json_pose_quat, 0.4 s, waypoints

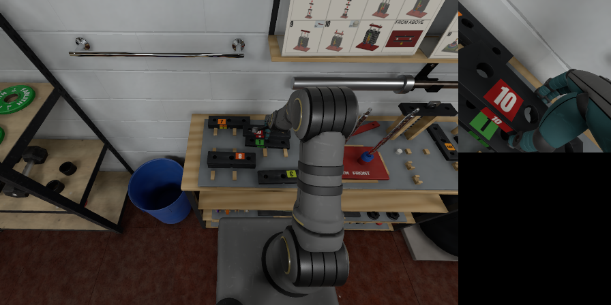R 561 -2 99, 2 0 -100, 100 -8 1, 46, tips 14 9 105, 17 67 105, 4 70 105. Base. Head 0 57. Camera 12 157 787, 54 0 -84, 0 -100 0
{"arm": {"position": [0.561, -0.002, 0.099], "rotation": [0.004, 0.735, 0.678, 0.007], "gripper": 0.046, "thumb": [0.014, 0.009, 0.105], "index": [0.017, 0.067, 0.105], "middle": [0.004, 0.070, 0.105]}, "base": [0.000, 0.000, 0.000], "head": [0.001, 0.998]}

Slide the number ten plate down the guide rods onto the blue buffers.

{"arm": {"position": [0.545, 0.088, 0.242], "rotation": [-0.002, 0.716, 0.698, 0.006], "gripper": 0.032, "thumb": [0.015, 0.051, 0.091], "index": [0.017, 0.042, 0.098], "middle": [0.004, 0.051, 0.100]}}
